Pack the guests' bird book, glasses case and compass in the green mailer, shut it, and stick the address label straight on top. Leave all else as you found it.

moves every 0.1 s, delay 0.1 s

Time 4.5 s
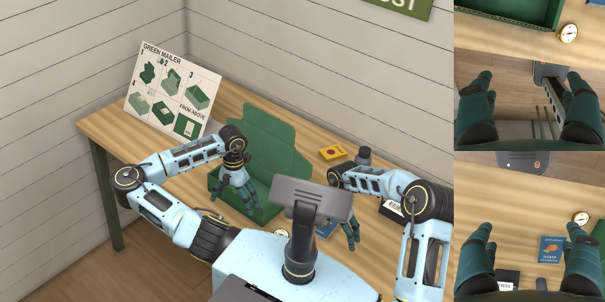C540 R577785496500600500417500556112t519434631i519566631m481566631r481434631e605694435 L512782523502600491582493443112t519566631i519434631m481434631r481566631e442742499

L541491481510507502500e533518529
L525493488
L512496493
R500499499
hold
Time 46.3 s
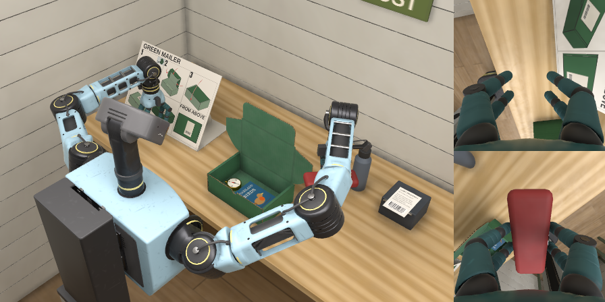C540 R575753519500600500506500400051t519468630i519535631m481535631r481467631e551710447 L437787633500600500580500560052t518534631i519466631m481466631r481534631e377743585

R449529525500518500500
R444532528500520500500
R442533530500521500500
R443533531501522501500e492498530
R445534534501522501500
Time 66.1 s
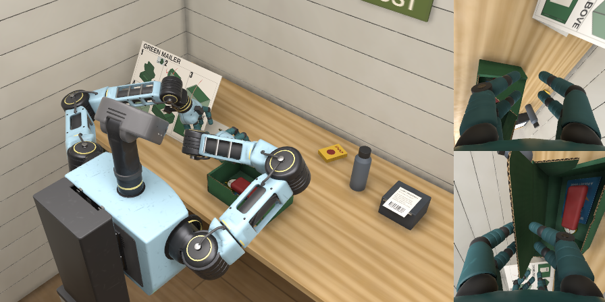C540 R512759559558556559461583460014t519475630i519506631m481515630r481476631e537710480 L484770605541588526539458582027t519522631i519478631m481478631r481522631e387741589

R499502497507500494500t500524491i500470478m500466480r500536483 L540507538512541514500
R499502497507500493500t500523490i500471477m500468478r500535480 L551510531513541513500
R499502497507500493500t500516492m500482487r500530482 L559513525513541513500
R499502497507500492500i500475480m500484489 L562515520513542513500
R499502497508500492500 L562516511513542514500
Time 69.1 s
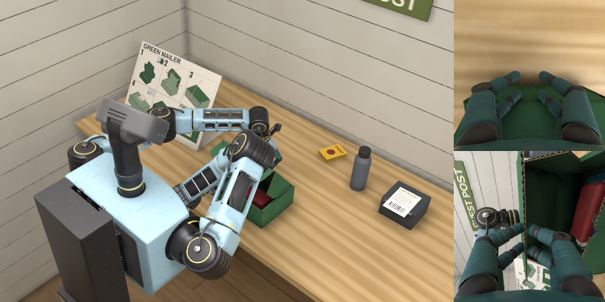C540 R507774554569512571491599491000t519486627i519499627m481499625r481486628e516710496 L536801589517597517571500430027t519522631i519478631m481478631r481523632e450745572

Lm500499501r500498500
hold
R500505498498500501500t500507497i500485490m500490493r500516492
R500512494498499501500t500501500i500501500m500500499r500500499
R499520491496499502500t500499500m500501500r500499500
R498528490495499504500r500501500 Lr500498499
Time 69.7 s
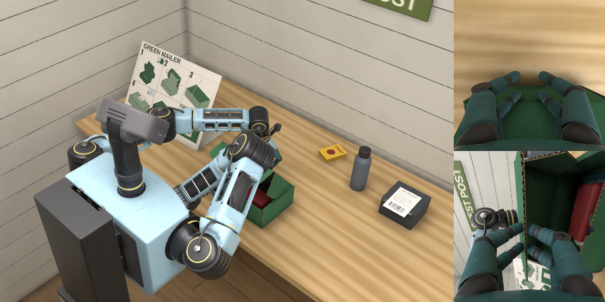C540 R506777553569514571490599490000t519484628i519500628m481501626r481483628e516712497 L536801589517597517571499430027t519522631i519478631m481478631r481522632e450745572

R498532492493500506500
R499533495492500507500t500494504i500505503m500509505r500496503
R501531498492500507500t500498503i500499500m500502502r500502501
R503529501492500507500t500502501i500491496m500494498r500508499
R506524504494500506500t500504499i500492496m500495498r500509498 Lm500500499
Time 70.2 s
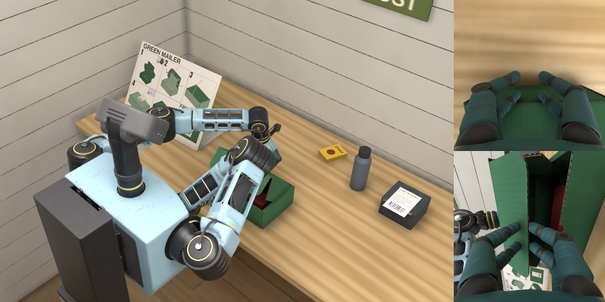C540 R505789551567525570483597481012t519478631i519506631m481507629r481478631e517718499 L536801589517597517571499430027t519522631i519478631m481478632r481522631e450745572

R509518508t500504499i500493496m500496498r500508498e505504499
R510514509497500503500t500503500i500495498m500498500r500508498
R506513506t500500502i500519504m500516504r500500502
R503512503i500519504
hold
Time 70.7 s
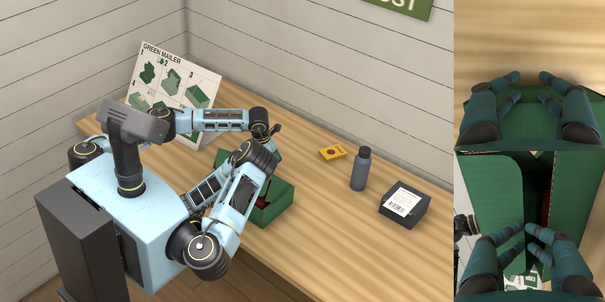C540 R508795554566530569479595478007t519482631i519506629m481508629r481484630e518719499 L536801589517597517571500430027t519522631i519478631m481478631r481522631e450746573

R500504500
Ri500506501m500506501
Ri500507502m500508502
Ri500509502m500509502
Ri500510502m500510502 L499497499
Ri500511502m500511502r500500499 L499481498500499500500
Ri500512502m500512502 L498462496499497501500m500501501r500499501
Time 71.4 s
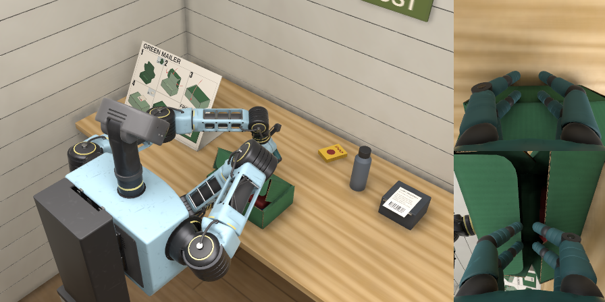C540 R508796554566531569479595478014t519482631i519513630m481513629r481482631e518720499 L536800589517597517571500430027t519522631i519478631m481478631r481522631e450745573

Ri500513503m500513503 L490449488
Ri500513503m500514503 L481447479498497502500r500501500
Ri500514503m500514503 L473452471497498503500
Rt500500499i500514503m500515503 L468458467496499504500
Ri500515503m500516503 L468471467496500504500
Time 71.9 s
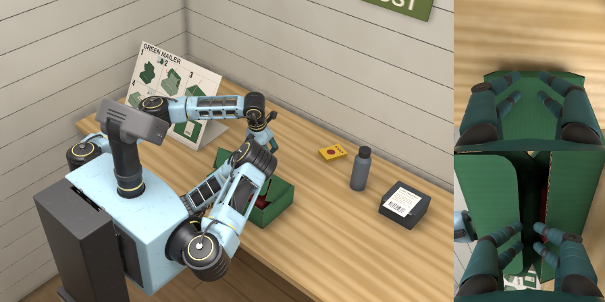C540 R508795554566530569479595478016t519482631i519515630m481514629r481482631e518720499 L529781581515598515574499432027t519522631i519478631m481479632r481522631e445737577

Ri500515503m500516503 L470486469m500499499
Ri500516503m500517504r500500501 L476500475
Ri500516503m500517504 L482509481
Ri500517504m500518504 L488513487
Rt500500501 L491514489
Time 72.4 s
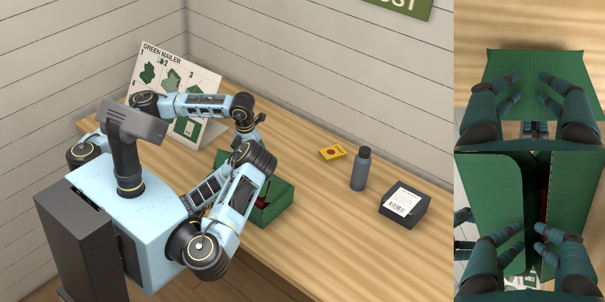C540 R508795554566531569479595478017t519482630i519515630m481515630r481485630e518720499 L520779572513598513573499432027t519522631i519478631m481478631r481522631e439737581

Ri500518504m500519504 L492513491
Rm500519504r500495502 L493514492499500501500
Ri500519504m500520504r500495502 L494514493m500500501
Rt500496501i500519503r500494502 L494515493
R500501499i500520503m500521503 L495514494499500501500
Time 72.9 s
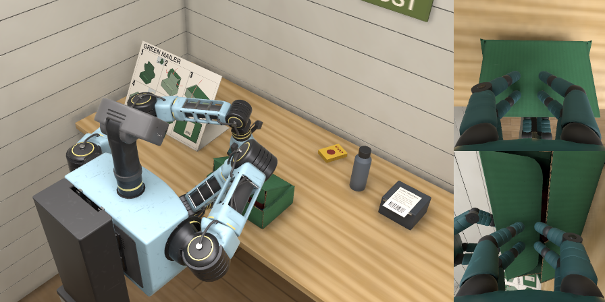C540 R508795554566531569479595478014t519485630i519516631m481515631r481486630e518720499 L517784569512598513573500432027t519522631i519478631m481478631r481522631e437739582

R499498498t500495501r500492502 L495514495498500502500
R496495495t500494501i500521503m500522503 L496515495497499502500m500499501
R493492491t500493502r500490503 L495517494497499503500
R488490486t500491502r500489503 L495519494496499503500
R485488482t500490503i500514501r500487503 L495521494496500504500
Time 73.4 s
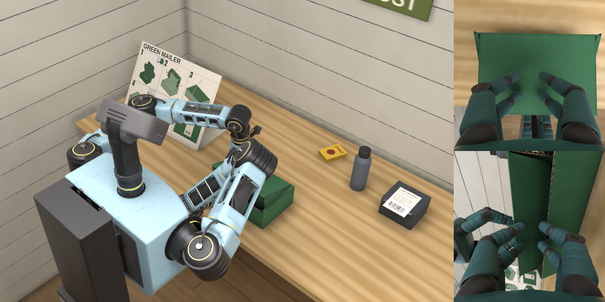C540 R506793551565531569479595477023t519486630i519525633m481525633r481487630e518719499 L516788568510599511574500432027t519522631i519478631m481479631r481522631e437741582

R484486482t500495501i500501500m500501500r500492502 L497520496496500503500
R484486481t500502499i500487498m500487498r500501499 L498518497496500504500m500498501
R488489487t500504499i500484498m500484498r500505499 L498516497496500503500
Rm500487498 L499514498497500502500
L499512498498500501500
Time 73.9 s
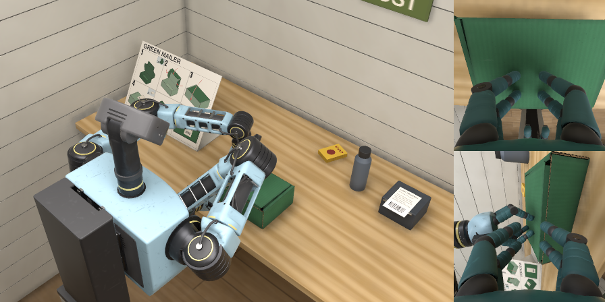C540 R500788545565531569479595477024t519481631i519521632m481522632r481480632e517717499 L515796566504600505573500432027t519522631i519478631m481478632r481522631e438745582

R499499498i500497499 L499509499
hold
L499503499m500498500
hold
hold
R500500500
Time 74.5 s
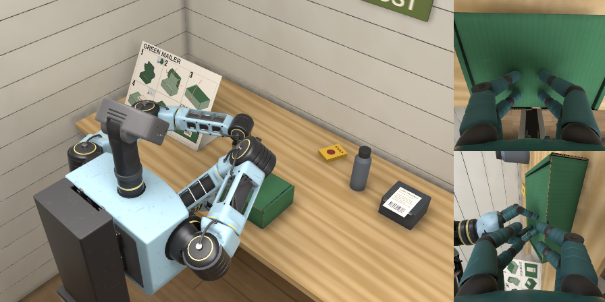C540 R500788545566531569479595477020t519482631i519518631m481519632r481481632e517717499 L515798566504600504573500432027t519522631i519478631m481478631r481522631e438746581

R504499499t500498500i500502500m500501499r500499499 L499500498
R522494494499500501500 L499492498
R543488488498500502500m500501500e532474470 L499482499
R561483483497500502500r500499500e541465455 L500469499
R568481481497500503500e543462444 L501460498m500501500
R570481480497501503500e540464437 L500454498501500499500
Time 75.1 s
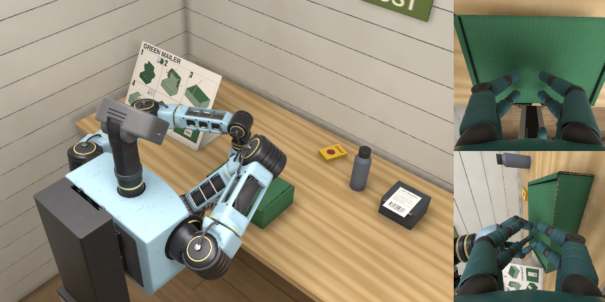C540 R514785542565534568477594475024t519480631i519520631m481520631r481480631e528708487 L514792566504600504573499432027t519522631i519478631m481477631r481522631e438743582

R570481480497501503500e536468430 L500453499502500498500
R569481480497501503500e537477422 L499464499
R569481480496500503500e541495411
R570482481496500503500e542513404 L499492499501500500500
R571485482497500503500e538530403
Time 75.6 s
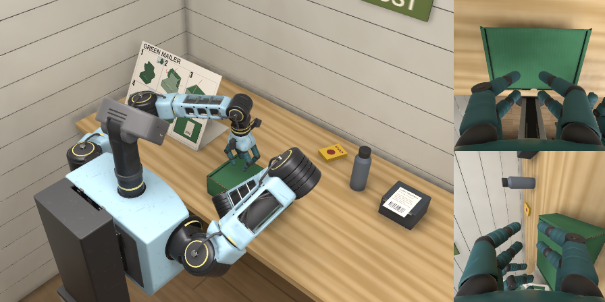C540 R542778534563540567473592471024t519480631i519520631m481520631r481480631e544701454 L514778566506600505573499432027t519522631i519478631m481478631r481522631e438737582

R572490484497500503500e529540411
R572496487497500503500e521548423
R573503490497500503500e514549441 Le501497499
R573509493497500503500e510547457
R574514494497501502500e507541473
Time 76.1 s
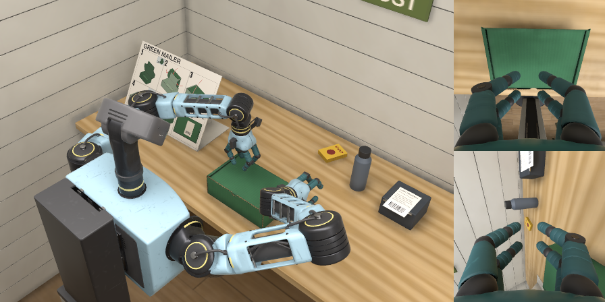C540 R571775529561546565469589466024t519480631i519520631m481520631r481480631e552718425 L515778566506600506573500432027t519522631i519478631m481478631r481522631e438736582

R573517495497501502500e506535486
R573519496497500502500e505529495
R572519497497500503500e506525505
R572520498497500503500e507523513
R571519499497501503500e507519519
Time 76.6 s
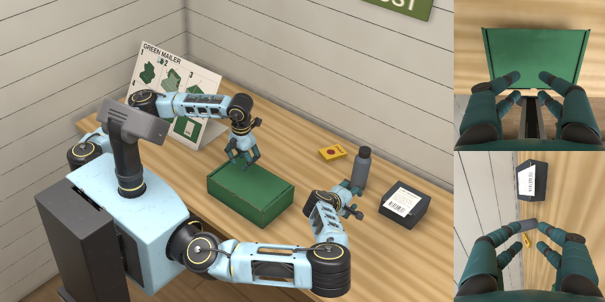C540 R598782527559551563466586462024t519480631i519520631m481520631r481480631e554728421 L515778566506600506573500432027t519522631i519478631m481478631r481522631e438736582

R570520499497500503500e508516528
R566519499498500503500e507512533
R548512500
R526505501500501500500
R508500501
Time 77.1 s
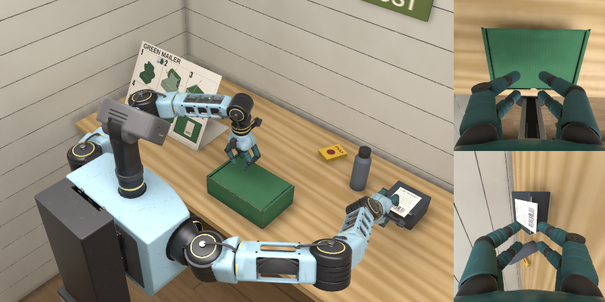C540 R627791526556556561462583459024t519480631i519520631m481520631r481480631e557734431 L515778566506600506573500432027t519522631i519478631m481478631r481522631e438736582

hold
hold
hold
hold
R498499501
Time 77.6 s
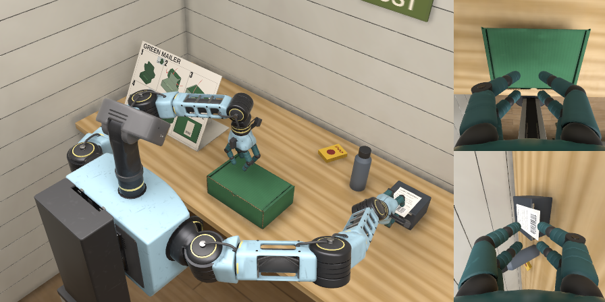C540 R628791526557556560462583459024t519480631i519520631m481520631r481480631e557734432 L515778566506600506573500432027t519522631i519478631m481478631r481522631e438736582

R497499502
R496499502 L499500501
R496499502
hold
hold
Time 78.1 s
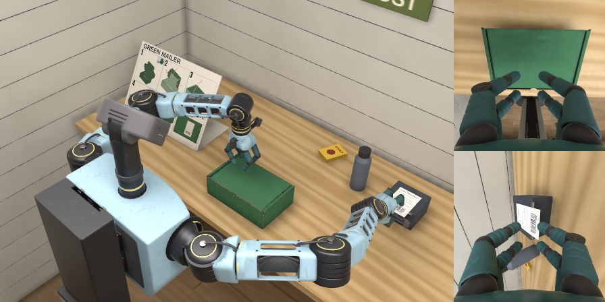C540 R627791527557556560462583459024t519480631i519520631m481520631r481480631e557734432 L515778566506600506573500432027t519522631i519478631m481478631r481522631e438736582

hold
R498515501
R500530504
R505536509500500501500
R510529515
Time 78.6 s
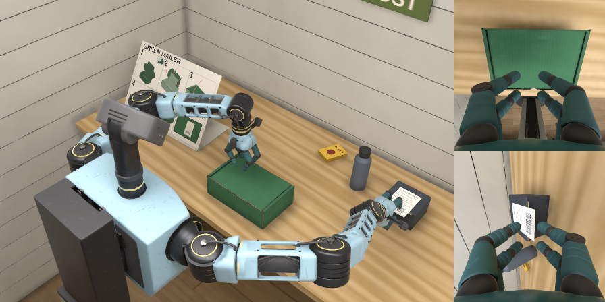C540 R628798528557556560462583459024t519480631i519520631m481520631r481480631e558738435 L515778566506600506573500432027t519522631i519478631m481478631r481522631e438736581

R514516519
R515506520
R512500514
R507497508
hold
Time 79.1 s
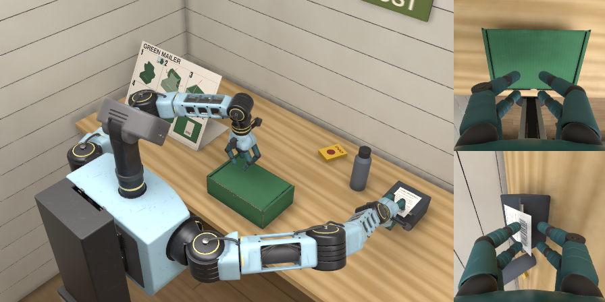C540 R633802534556556561461583459024t519480631i519520631m481520631r481480631e557739447 L515778567506600506573500432027t519522631i519478631m481478631r481522631e438736582

L498499499
hold
hold
Rt500505500i500495500m500494500r500505500
hold
Rt500505500i500495500
